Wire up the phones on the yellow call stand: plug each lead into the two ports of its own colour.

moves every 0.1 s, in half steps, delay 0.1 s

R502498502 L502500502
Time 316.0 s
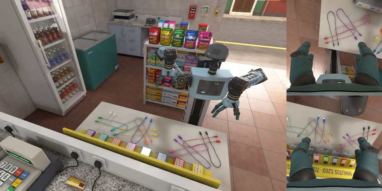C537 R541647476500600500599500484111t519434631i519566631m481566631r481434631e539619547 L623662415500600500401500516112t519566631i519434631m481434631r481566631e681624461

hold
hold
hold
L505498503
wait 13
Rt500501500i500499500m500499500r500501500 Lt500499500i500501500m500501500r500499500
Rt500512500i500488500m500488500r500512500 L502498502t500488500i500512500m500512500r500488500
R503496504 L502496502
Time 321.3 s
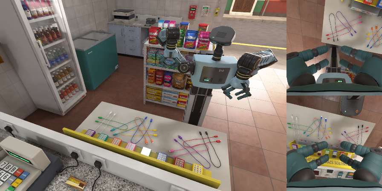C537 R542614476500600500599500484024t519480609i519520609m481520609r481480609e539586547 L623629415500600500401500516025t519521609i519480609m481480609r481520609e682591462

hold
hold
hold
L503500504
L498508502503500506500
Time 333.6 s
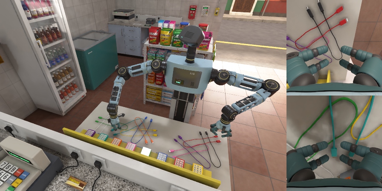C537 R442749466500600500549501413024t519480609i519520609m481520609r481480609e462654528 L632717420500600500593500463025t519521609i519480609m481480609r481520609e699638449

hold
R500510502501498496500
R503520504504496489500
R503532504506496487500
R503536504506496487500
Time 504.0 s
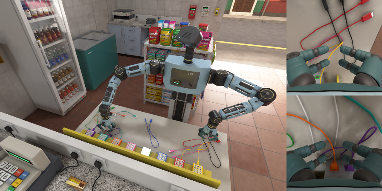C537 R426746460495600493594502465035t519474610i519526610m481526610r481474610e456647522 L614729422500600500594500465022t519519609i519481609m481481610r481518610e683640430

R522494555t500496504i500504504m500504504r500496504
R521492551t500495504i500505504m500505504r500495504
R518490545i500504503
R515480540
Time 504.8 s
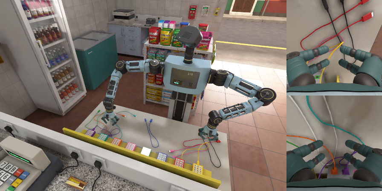C537 R431741474495600493594502465047t519468615i519532615m481532615r481469615e457642536 L614729422500600500594500465022t519519609i519481609m481481610r481518610e682640430

R508404519
R506428513
hold
hold
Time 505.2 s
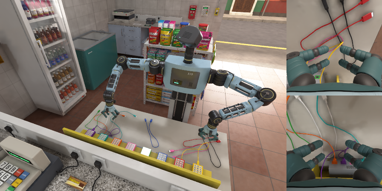C537 R433726477495600493594502465047t519468615i519532615m481532615r481469615e459636545 L614729422500600500594500465022t519519609i519481609m481481610r481518610e682640430

R500496500
hold
hold
hold
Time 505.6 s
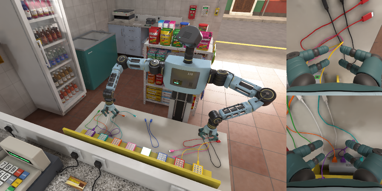C537 R432725477495600493594502465047t519468615i519532615m481532615r481469615e459636545 L614729422500600500594500465022t519519609i519481609m481481610r481518610e682640430

L523502502500478500500m500501499r500499499
L545506502500454500500t500499500i500501500
L567508502500422500500m500501500
L580510502500402500500
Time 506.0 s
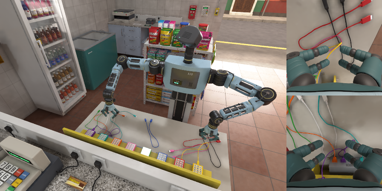C537 R432725477495600493594502465047t519468615i519532615m481532615r481469615e459636545 L618730422500600500598500479021t519518609i519481609m481482609r481518609e687641435

L581510500500388500500
L579512496500382500500
L574510493500378498500
L572510491500378498500
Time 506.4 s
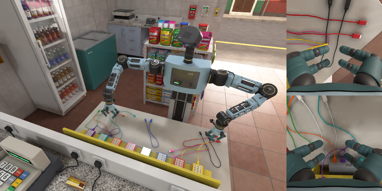C537 R433725477495600493594502465047t519468615i519532615m481532615r481469615e459637545 L631732422499600501592500540020t519518609i519482609m481482609r481518609e695640447

L571508487500378498500
L570510485500380500500
L572508483500380500500
L574508483500380500500e515496550
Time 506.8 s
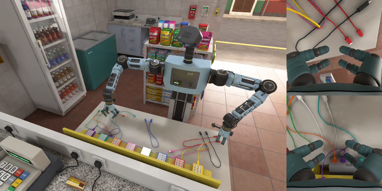C537 R432725477495600493594502465047t519468615i519532615m481532615r481469615e459637545 L641733420500600501553500585020t519518609i519482609m481482609r481518609e697639453

L578508482500378498500e515500548
L582510481500378498500
L584510481500378498500
L588510482500380498500
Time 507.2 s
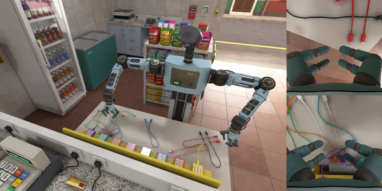C537 R433725477495600493594502465047t519468615i519532615m481532615r481469615e459636545 L655735416500600501479499598020t519518609i519482609m481482609r481518609e700638462

L594508483498380498500e507502541
L601508488498380498500e508502545
L610510490498380500500e506506544
L617510493500380500500e505504538
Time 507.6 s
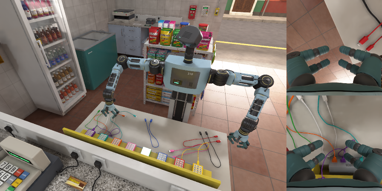C537 R433725477495600493594502465047t519468615i519532615m481532615r481469615e459636545 L670736413500600500422500563020t519518609i519482609m481482609r481518609e702639469

L627512495500388500500e503504530
L630512497500402498500e502504524
L613512498500434498500e501506514
L587508500e500506512
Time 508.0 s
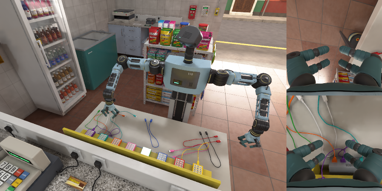C537 R433725477495600493594502465047t519468615i519532615m481532615r481469615e459637545 L688738412499600500401499512020t519518609i519482609m481482609r481518609e702639473

L553504501500488498500
L529502501
hold
R500500502
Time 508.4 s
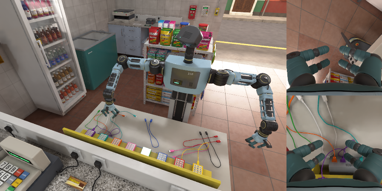C537 R433725477495600493594502465047t519468615i519532615m481532615r481469615e459636545 L699739412500600500400500496020t519518609i519482609m481482609r481518609e702640474

hold
hold
B500498500
B500491500
B499480500
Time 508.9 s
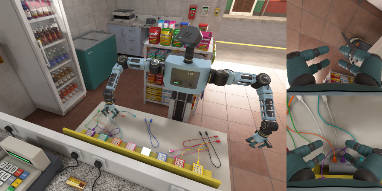C537 R432725477495600493594502465047t519468615i519532615m481532615r481469615e458636545 L699740412500600500400500496020t519518609i519482609m481482609r481518609e701640474

B499469500
B499460500
B499451500
B498444500
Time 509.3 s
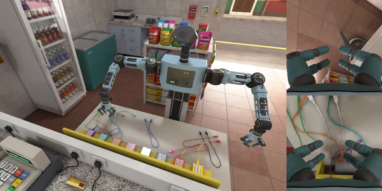C537 R422725481495600493594502465047t519468615i519532615m481532615r481469615e449636549 L689740416500600500400500496020t519518609i519482609m481482609r481518609e692640479

B498438500
B498435499
B499432499
B499432499
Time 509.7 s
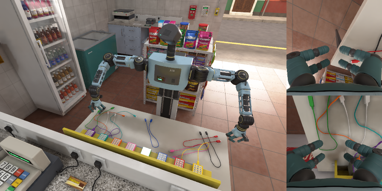C537 R396725492495600493594502465047t519468615i519532615m481532615r481469615e419636562 L663739427500600500400500496020t519518609i519482609m481482609r481518609e662640491

B498433500
B498436500
B498441500
B499447500
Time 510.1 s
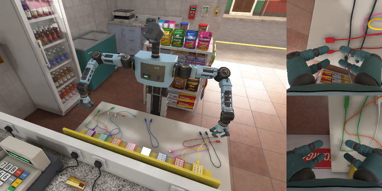C537 R370725503495600493594502465047t519468615i519532615m481532615r481469615e394636572 L637739438500600500400500496020t519518609i519482609m481482609r481518609e637640501

B499455500
B499464500
B499474500
B500484500
